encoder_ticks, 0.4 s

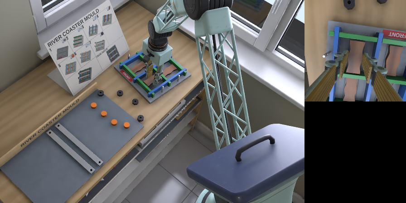R joints 29 44 107 0 29 -111, 686 -359 861, 0 0 -100, 99 -14 0, 39. Torso joints 121. Camera 72 567 2289, 30 -47 -83, -76 -65 9
2375,2545,3267,2051,2383,787,39,121

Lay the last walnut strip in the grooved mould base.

2375,2557,3270,2051,2365,786,30,121
